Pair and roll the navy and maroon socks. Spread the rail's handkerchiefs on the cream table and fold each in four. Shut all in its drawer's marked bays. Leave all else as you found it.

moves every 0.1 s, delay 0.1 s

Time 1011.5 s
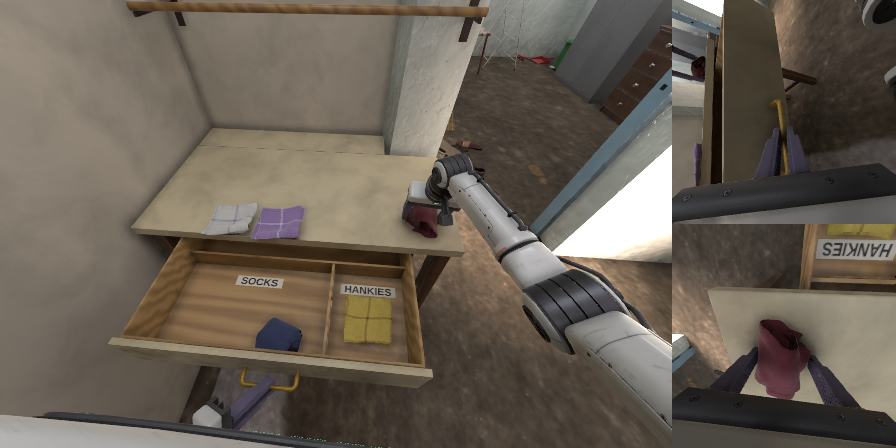C549 R566641379508593536402500521089e576577281 L463675278549555568495579439010e380582219 E506549

R500499499501500500491
hold
hold
hold
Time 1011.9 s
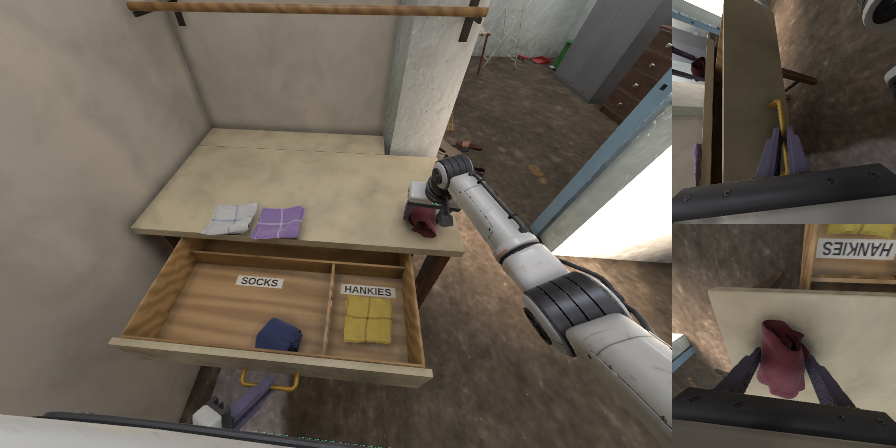C549 R566641379508593537402500521080e577578280 L463675278549555568495579439010e380582219 E506549

R500500500500500500491
hold
hold
hold
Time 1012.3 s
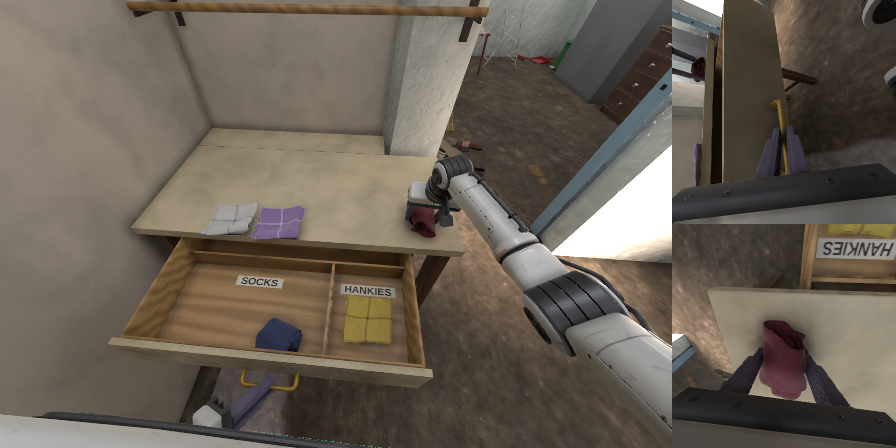C549 R566641379508593537402500521071e576578281 L463675278549555568495579439010e380582219 E506549

R500499499
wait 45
R500499500500500500490
hold
hold
hold
hold
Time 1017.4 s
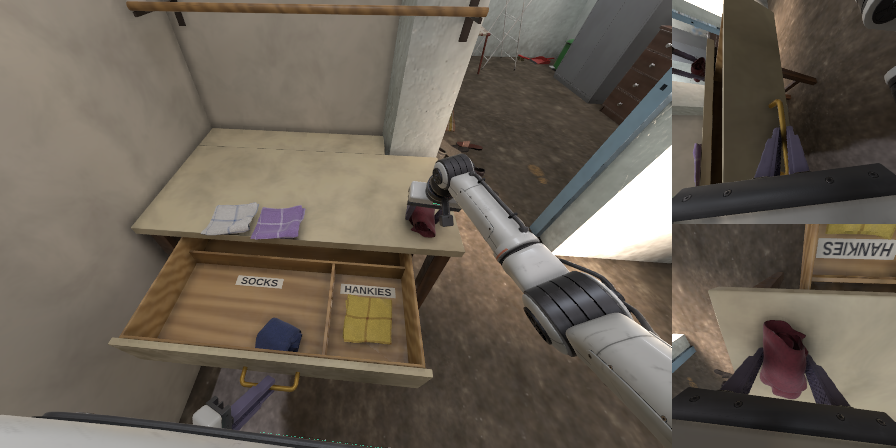C549 R567641379508593537402500521063e577578281 L463675278549555568495579439010e380582219 E506549

hold
R499499499500500500490
hold
R500500499
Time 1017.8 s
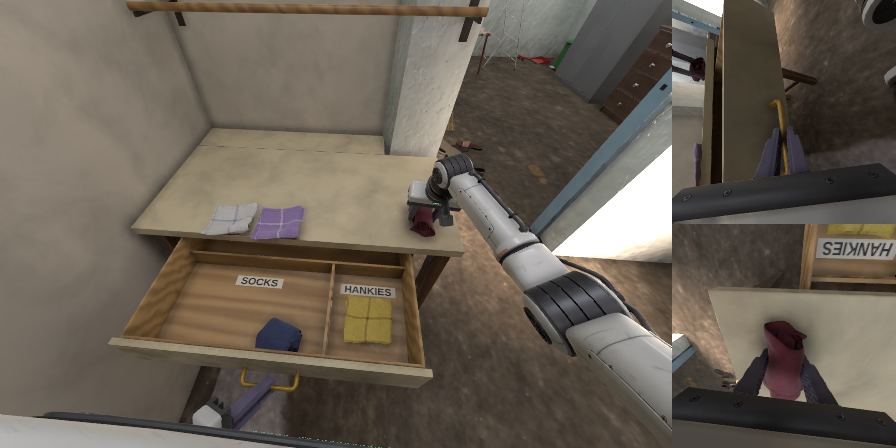C549 R566641379508593537402500521051e577578281 L463675278549555568495579439010e380582219 E506549

hold
R501500500500500500490
R500500500500500500490
hold
